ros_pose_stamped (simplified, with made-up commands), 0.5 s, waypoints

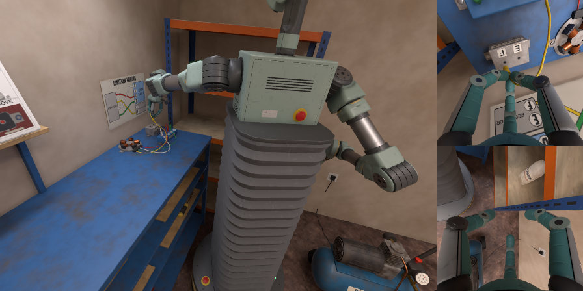R 200 -316 838, 55 25 -80, 64 -74 21, 59, tips 0 -38 146, 32 19 147, -32 19 147. L 547 550 964, -10 21 -97, -99 6 12, 3, tips 0 9 146, 10 -5 145, -7 -4 147. Base. Camera -654 284 1427, 87 -12 -48, -9 -99 9
right_pose: {position: {x: 0.2002, y: -0.3161, z: 0.8379}, orientation: {x: -0.877, y: -0.360, z: -0.318, w: 0.011}}
right_gripper: {position: 0.0591}
right_thumb: {thumb_x: 0.0000, thumb_y: -0.0376, thumb_z: 0.1463}
right_index: {index_x: 0.0324, index_y: 0.0188, index_z: 0.1466}
right_middle: {middle_x: -0.0323, middle_y: 0.0190, middle_z: 0.1468}
left_pose: {position: {x: 0.5472, y: 0.5500, z: 0.9642}, orientation: {x: -0.674, y: 0.729, z: 0.114, w: 0.034}}
left_gripper: {position: 0.0033}
left_thumb: {thumb_x: 0.0000, thumb_y: 0.0092, thumb_z: 0.1464}
left_index: {index_x: 0.0099, index_y: -0.0053, index_z: 0.1454}
left_middle: {middle_x: -0.0073, middle_y: -0.0043, middle_z: 0.1466}
base: {forward: 0.0000, left: 0.0000, turn_left: 0.000}

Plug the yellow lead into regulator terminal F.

right_pose: {position: {x: 0.2000, y: -0.3161, z: 0.8379}, orientation: {x: -0.877, y: -0.360, z: -0.318, w: 0.011}}
right_gripper: {position: 0.0597}
right_thumb: {thumb_x: 0.0000, thumb_y: -0.0384, thumb_z: 0.1471}
right_index: {index_x: 0.0324, index_y: 0.0194, index_z: 0.1467}
right_middle: {middle_x: -0.0334, middle_y: 0.0194, middle_z: 0.1467}
left_pose: {position: {x: 0.5485, y: 0.5504, z: 0.9561}, orientation: {x: -0.671, y: 0.730, z: 0.129, w: 0.009}}
left_gripper: {position: 0.0000}
left_thumb: {thumb_x: 0.0000, thumb_y: 0.0057, thumb_z: 0.1449}
left_index: {index_x: 0.0069, index_y: -0.0043, index_z: 0.1444}
left_middle: {middle_x: -0.0023, middle_y: -0.0013, middle_z: 0.1436}
base: {forward: -0.0001, left: 0.0000, turn_left: 0.000}
